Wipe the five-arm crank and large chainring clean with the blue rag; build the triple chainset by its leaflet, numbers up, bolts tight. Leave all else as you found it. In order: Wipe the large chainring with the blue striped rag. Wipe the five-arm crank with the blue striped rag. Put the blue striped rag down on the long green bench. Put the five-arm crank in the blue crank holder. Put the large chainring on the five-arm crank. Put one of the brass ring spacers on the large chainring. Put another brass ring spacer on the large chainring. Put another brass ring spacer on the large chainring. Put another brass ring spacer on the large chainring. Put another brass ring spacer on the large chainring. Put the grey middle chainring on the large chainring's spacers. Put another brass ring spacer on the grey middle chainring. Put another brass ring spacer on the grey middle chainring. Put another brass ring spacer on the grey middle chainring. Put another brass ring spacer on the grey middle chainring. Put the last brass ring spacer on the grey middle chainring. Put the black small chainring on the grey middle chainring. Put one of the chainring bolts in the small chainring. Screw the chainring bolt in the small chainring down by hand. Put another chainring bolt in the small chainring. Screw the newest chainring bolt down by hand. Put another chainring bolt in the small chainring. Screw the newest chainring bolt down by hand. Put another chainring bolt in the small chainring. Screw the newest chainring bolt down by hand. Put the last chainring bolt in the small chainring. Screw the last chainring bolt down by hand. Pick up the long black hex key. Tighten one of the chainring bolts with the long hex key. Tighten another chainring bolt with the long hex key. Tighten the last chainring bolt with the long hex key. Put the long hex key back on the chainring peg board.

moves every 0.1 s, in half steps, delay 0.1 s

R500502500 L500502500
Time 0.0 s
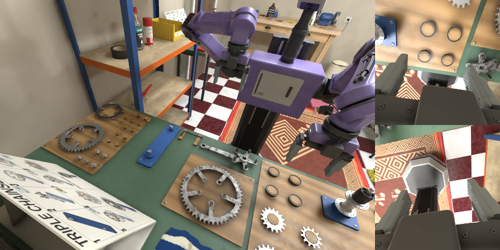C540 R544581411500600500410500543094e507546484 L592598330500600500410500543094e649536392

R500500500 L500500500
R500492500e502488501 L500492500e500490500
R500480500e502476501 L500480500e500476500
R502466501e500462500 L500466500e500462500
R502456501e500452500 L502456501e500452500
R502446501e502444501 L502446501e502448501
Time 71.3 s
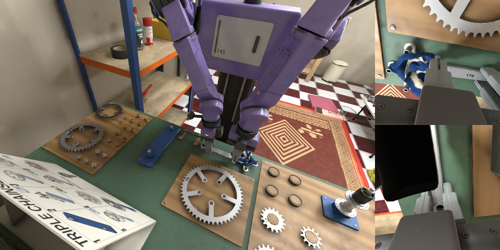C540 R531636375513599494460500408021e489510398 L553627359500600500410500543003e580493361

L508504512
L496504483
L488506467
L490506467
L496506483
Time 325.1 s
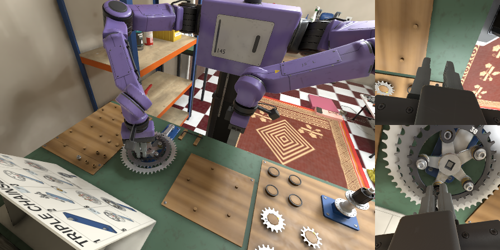C540 R466621352500600500600500510008e444532423 L545607360500600500543500590024e621513342

R501502498500650500500e498478504
R501502498502650501500
R501502498502650501500
R501502498502650501500e504472502
R501502498501650503500
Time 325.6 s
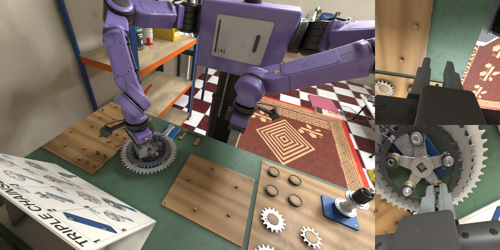C540 R466621352501600501552500415008e446526420 L545607360500600500543500591024e620513342

R501502498501650503500e503476503
R501502498502650501500
R501502498500650500500
R500502500500650500500
R500502500502648501500e515468495
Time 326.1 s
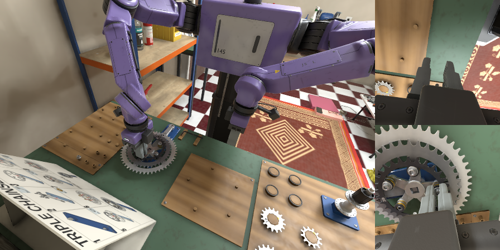C540 R466621352501600500446501416008e450519417 L545607360500600500543500590024e621513342

R502502501502648501500
R502502501502648501500e518470494
R503502499500650500500
R503502499500650500500
R503502499502650501500e531470487
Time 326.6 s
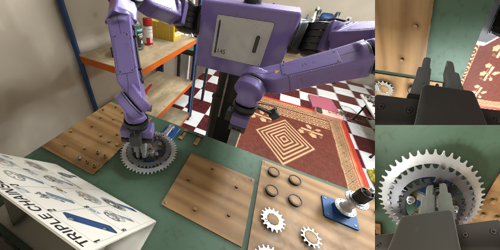C540 R466621352501600499401501511008e457512413 L545607360500600500543500590024e621513342

R501502498502650501500
R501502498502650501500
R501502498500648500500e536478487
R501502498499648502500
R501502498499648502500
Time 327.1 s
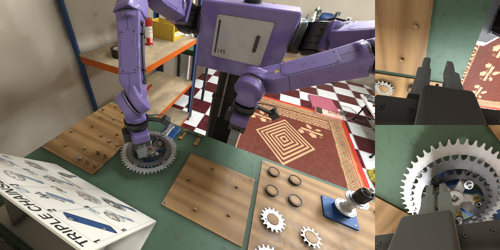C540 R466621352500600500467500595008e468505408 L545607360500600500543500590024e620513342

R501502498499650502500e539486486
R501502498500650500500
R501502498500650500500
R501502498500648500500
R501502498501640503500
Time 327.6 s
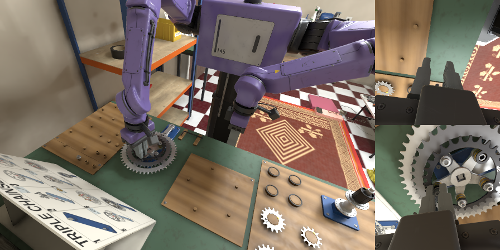C540 R466621352500600500571500571008e479502404 L545607360500600500543500590024e620513342

R501502498501598503500
R501502498501552503500
hold
R501502498500502500500
hold
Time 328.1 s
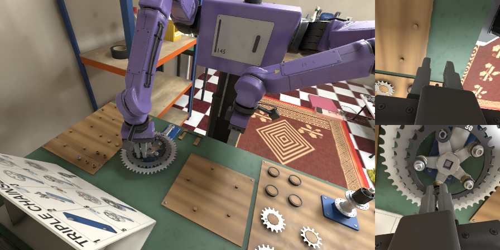C540 R466621352500600500599500512008e487502401 L545607360500600500543500590024e621513342

hold
R501502498500450500510e455500514
R501502498500400500507
R501502498500362500500
R503502499500352500500
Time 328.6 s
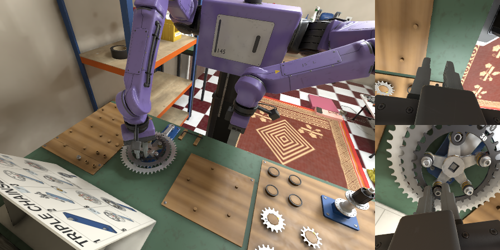C540 R466621352499600500589500545015e484502402 L545607360500600500543500591024e621513342

R503502499500350500500e422508530
R503502499500350500500
R501502498500352500500
R501502498500352500500
R503502499500352500500e425526533
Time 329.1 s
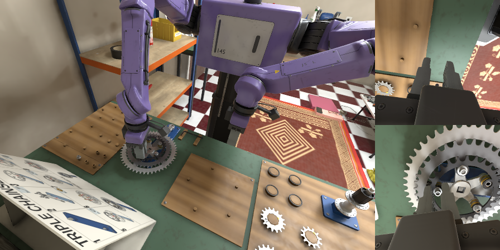C540 R466622352500600500499500600015e472503406 L545607360500600500543500590024e621513342

R503500499500350500500
R503502499500350500500
R501500498500350500500
R501502498500352500500e437538536
R501500498500352500500
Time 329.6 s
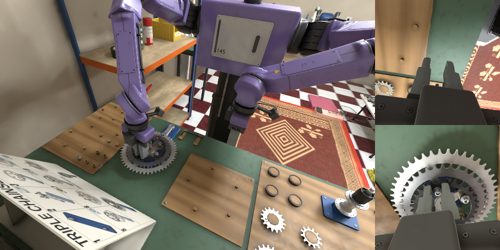C540 R466621352500600499409501542015e461509411 L545607360500600500543500590024e621513342

R503502499500352500500
R503502499500352500500e451540533
R503502499500352500500
R502502501500350500500e455542533
R503502499500350500500
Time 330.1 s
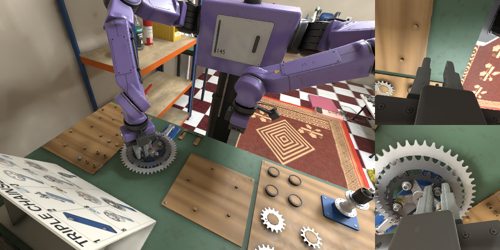C540 R466621352501600500422501438015e452516416 L545607360500600500543500590024e621513342

R502502501500350500500e463542530
R501502498499352502500
R501502498499352502500
R501502498500352500500e474536526
R503502499500350500500
